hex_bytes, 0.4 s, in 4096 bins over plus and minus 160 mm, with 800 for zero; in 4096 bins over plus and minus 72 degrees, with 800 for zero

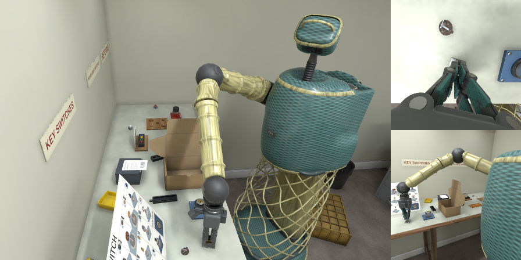R 96 803 606, 0 100 0, 13 0 99, 5. Base. Camera 850, 3 50 86, 100 -5 0

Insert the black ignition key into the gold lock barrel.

80E82869F800801776FFF800800800
